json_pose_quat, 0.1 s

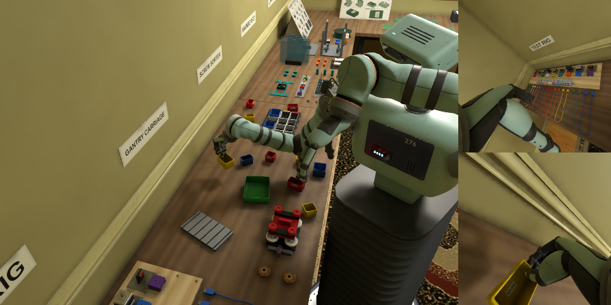R 248 -627 96, 0 0 -100, 1 -100 0, 0, tips 13 32 104, 20 44 105, 5 43 105. L 469 -9 513, 0 1 -100, -100 0 0, 81, tips 13 10 103, 18 -89 104, 3 -90 105. Base. Camera 974 327 985, -51 -63 -59, -76 65 -4
{"right": {"position": [0.248, -0.627, 0.096], "rotation": [0.001, -1.000, -0.004, -0.001], "gripper": 0.000, "thumb": [0.013, 0.032, 0.104], "index": [0.020, 0.044, 0.105], "middle": [0.005, 0.043, 0.105]}, "left": {"position": [0.469, -0.009, 0.513], "rotation": [0.000, -0.708, 0.707, 0.003], "gripper": 0.081, "thumb": [0.013, 0.010, 0.103], "index": [0.018, -0.089, 0.104], "middle": [0.003, -0.090, 0.105]}, "base": [0.000, 0.000, 0.000]}

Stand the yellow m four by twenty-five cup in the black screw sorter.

{"right": {"position": [0.196, -0.639, 0.100], "rotation": [0.001, -0.999, 0.044, -0.001], "thumb": [0.014, 0.041, 0.100], "index": [0.019, 0.040, 0.104], "middle": [0.005, 0.039, 0.103]}, "left": {"position": [0.468, -0.010, 0.514]}}
